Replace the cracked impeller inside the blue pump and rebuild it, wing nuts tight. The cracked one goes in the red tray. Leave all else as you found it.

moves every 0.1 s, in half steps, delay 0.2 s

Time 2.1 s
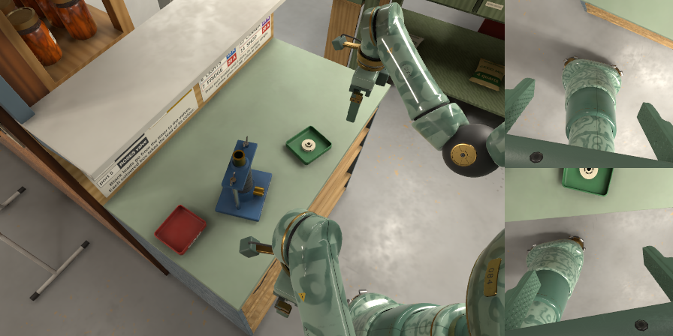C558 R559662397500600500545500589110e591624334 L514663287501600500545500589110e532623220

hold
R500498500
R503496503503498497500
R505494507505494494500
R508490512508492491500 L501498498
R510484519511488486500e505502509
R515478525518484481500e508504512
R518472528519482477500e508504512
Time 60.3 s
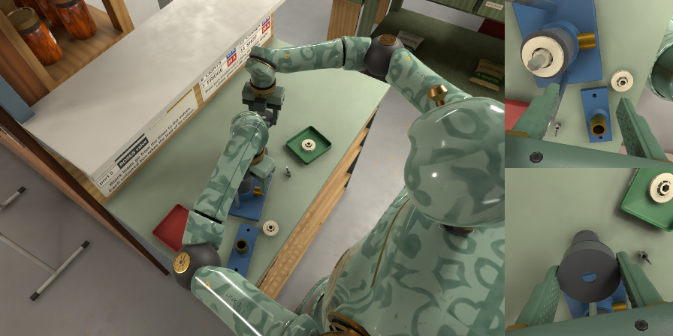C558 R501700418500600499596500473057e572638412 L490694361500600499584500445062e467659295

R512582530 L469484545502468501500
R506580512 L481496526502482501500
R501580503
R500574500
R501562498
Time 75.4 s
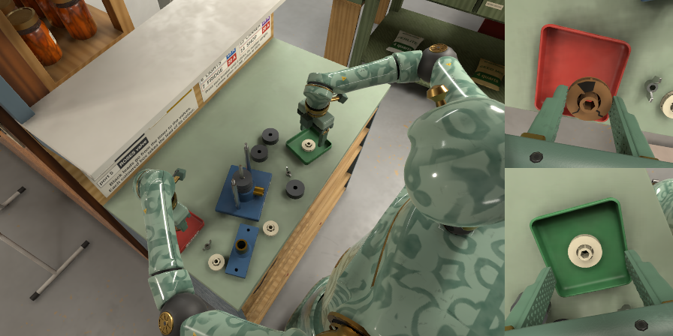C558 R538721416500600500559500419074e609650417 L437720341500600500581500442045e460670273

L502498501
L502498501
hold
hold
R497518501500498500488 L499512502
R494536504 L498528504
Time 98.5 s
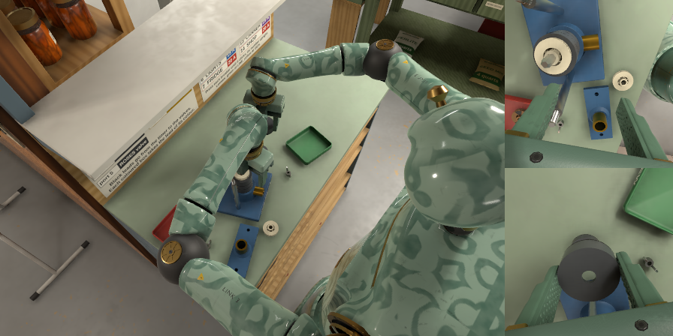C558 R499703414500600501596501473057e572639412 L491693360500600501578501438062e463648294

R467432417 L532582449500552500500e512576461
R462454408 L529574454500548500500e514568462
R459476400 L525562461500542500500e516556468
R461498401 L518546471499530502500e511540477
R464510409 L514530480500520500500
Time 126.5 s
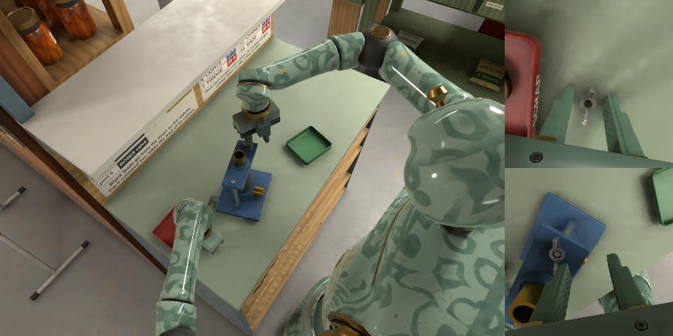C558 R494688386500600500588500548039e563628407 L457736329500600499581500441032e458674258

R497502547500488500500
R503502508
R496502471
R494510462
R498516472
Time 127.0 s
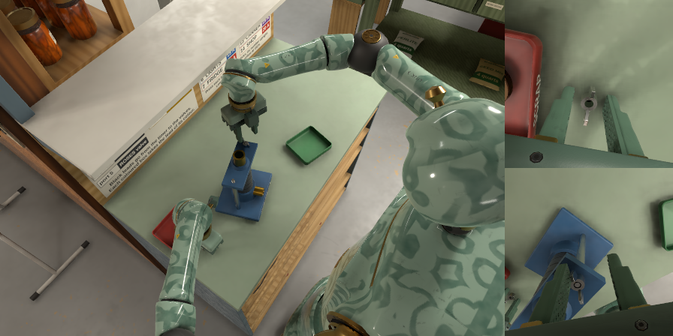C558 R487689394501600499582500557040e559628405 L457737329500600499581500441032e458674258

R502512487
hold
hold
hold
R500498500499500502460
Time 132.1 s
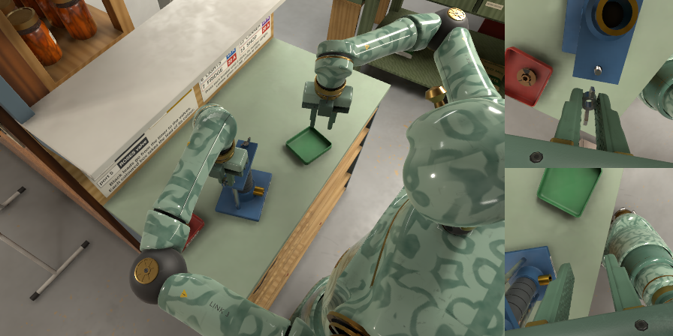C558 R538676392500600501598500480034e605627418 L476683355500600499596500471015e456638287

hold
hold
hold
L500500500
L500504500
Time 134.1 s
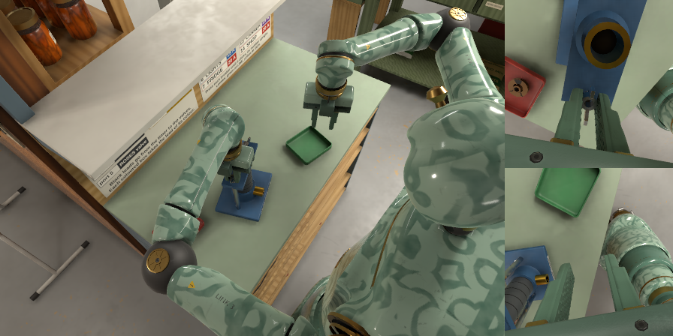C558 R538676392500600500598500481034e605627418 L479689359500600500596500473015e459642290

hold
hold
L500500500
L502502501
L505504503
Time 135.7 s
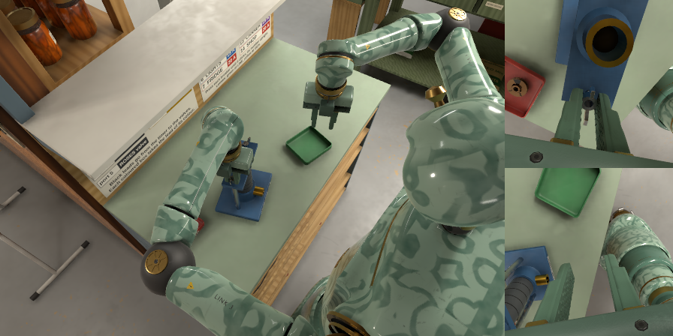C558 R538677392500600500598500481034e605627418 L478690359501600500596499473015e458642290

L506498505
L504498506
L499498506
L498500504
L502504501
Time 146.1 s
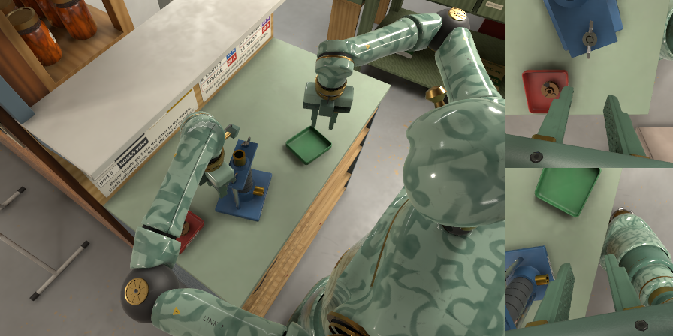C558 R538677392500600500598500481034e605627418 L469681345500600500570500429034e452640277

L522488408498448499500
L528490418498456499500
L526492437498466499500
L519494456498478499500
L510498476499488497500
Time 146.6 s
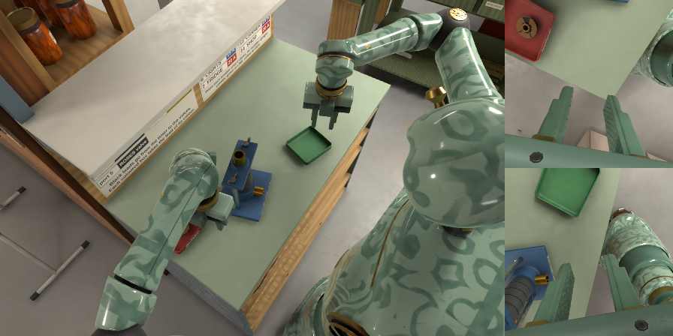C558 R538677392500600500598500481034e605627418 L470678322500600500595500468034e446632255

L504500491
L504500497500498500500
hold
L500498500
hold
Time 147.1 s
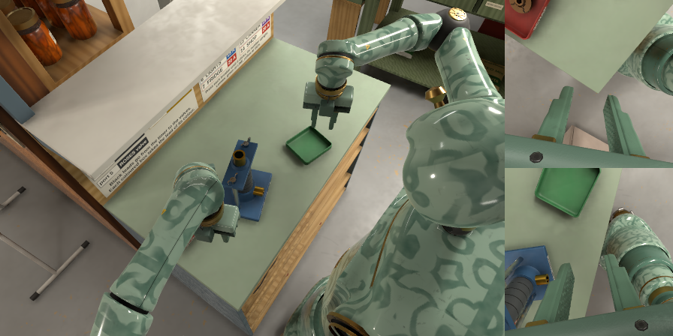C558 R538677392500600500598500481034e605627418 L473677316501600500598499479034e446630249

hold
hold
hold
hold
hold
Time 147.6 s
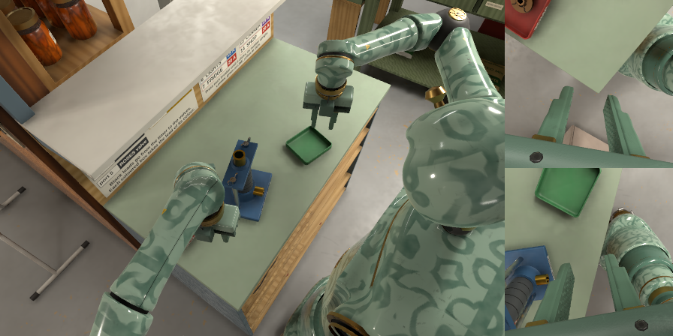C558 R538677392500600500598500481034e605627418 L472677316501600499598499479034e446630250

hold
hold
hold
hold
hold
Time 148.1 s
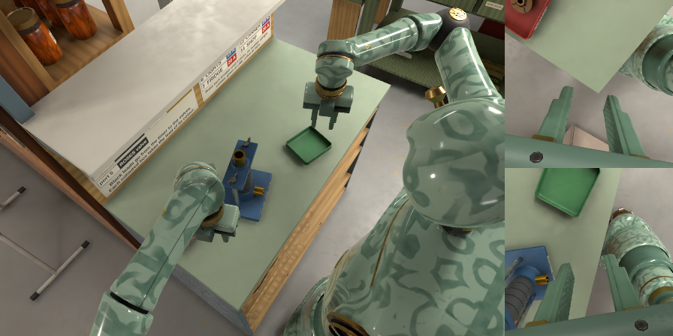C558 R538677392500600500598500481034e605627418 L473677316501600499598499479034e446630250

done
